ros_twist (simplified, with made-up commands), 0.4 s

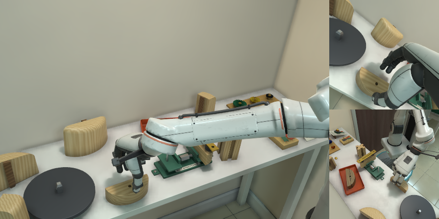R 302 529 891, 1 0 -100, 93 37 1, 71, tips 21 20 177, 34 112 178, 9 113 178, -14 57 94, -31 56 85. Base. Camera -463 561 1681, 81 -13 -57, -11 -99 6

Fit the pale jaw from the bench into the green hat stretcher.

twist: {linear: {x: -0.001, y: -0.002, z: -0.077}, angular: {x: -0.02, y: 0.02, z: 0.00}}
gripper: {position: 0.072}
thumb: {thumb_x: 0.000, thumb_y: 0.000, thumb_z: 0.000}
index: {index_x: 0.000, index_y: 0.000, index_z: 0.000}
middle: {middle_x: 0.000, middle_y: 0.000, middle_z: 0.000}
ring: {ring_x: 0.000, ring_y: 0.000, ring_z: 0.000}
little: {little_x: 0.000, little_y: 0.000, little_z: 0.000}
cmd_vel: {linear: {x: 0.000, y: 0.000}, angular: {z: 0.000}}
